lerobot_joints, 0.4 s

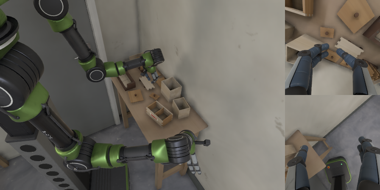R joints 9 4 103 44 -80 89, 592 -216 233, 42 0 -91, -23 -97 -11, 126, tips 0 -75 146, 12 74 147, -12 74 147. L joints 12 8 88 -37 -109 -63, 481 372 141, 11 5 -99, -70 72 -4, 19, tips 0 19 146, 12 -17 147, -12 -17 147. Torso joints 816. Base. Camera 360 -572 1005, 4 68 -73, 99 -10 -4
{"right_j1.pos": 9.2, "right_j2.pos": 4.1, "right_j3.pos": 102.7, "right_j4.pos": 44.3, "right_j5.pos": -80.2, "right_j6.pos": 89.4, "right_grip.pos": 100, "right_thumb_x.pos": 0.0, "right_thumb_y.pos": -74.9, "right_thumb_z.pos": 145.6, "right_index_x.pos": 11.5, "right_index_y.pos": 73.6, "right_index_z.pos": 146.7, "right_middle_x.pos": -11.5, "right_middle_y.pos": 73.6, "right_middle_z.pos": 146.7, "left_j1.pos": 11.9, "left_j2.pos": 7.5, "left_j3.pos": 88.1, "left_j4.pos": -36.5, "left_j5.pos": -108.9, "left_j6.pos": -63.3, "left_grip.pos": 15, "left_thumb_x.pos": 0.0, "left_thumb_y.pos": 18.7, "left_thumb_z.pos": 145.8, "left_index_x.pos": 11.5, "left_index_y.pos": -17.0, "left_index_z.pos": 147.1, "left_middle_x.pos": -11.5, "left_middle_y.pos": -17.3, "left_middle_z.pos": 146.9, "t1.pos": 815.8, "forward.pos": 0.0, "left.pos": 0.0, "turn_left.pos": 0.0}

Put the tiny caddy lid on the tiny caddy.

{"right_j1.pos": 9.2, "right_j2.pos": 4.0, "right_j3.pos": 102.8, "right_j4.pos": 44.4, "right_j5.pos": -80.2, "right_j6.pos": 89.4, "right_grip.pos": 100, "right_thumb_x.pos": 0.0, "right_thumb_y.pos": -74.8, "right_thumb_z.pos": 145.6, "right_index_x.pos": 11.5, "right_index_y.pos": 73.6, "right_index_z.pos": 146.8, "right_middle_x.pos": -11.5, "right_middle_y.pos": 73.6, "right_middle_z.pos": 146.8, "left_j1.pos": 8.6, "left_j2.pos": 14.7, "left_j3.pos": 65.4, "left_j4.pos": -34.4, "left_j5.pos": -100.5, "left_j6.pos": -59.7, "left_grip.pos": 18, "left_thumb_x.pos": 0.0, "left_thumb_y.pos": 20.5, "left_thumb_z.pos": 145.9, "left_index_x.pos": 11.5, "left_index_y.pos": -18.8, "left_index_z.pos": 147.2, "left_middle_x.pos": -11.5, "left_middle_y.pos": -19.3, "left_middle_z.pos": 147.1, "t1.pos": 815.9, "forward.pos": 0.0, "left.pos": -0.1, "turn_left.pos": 0.0}
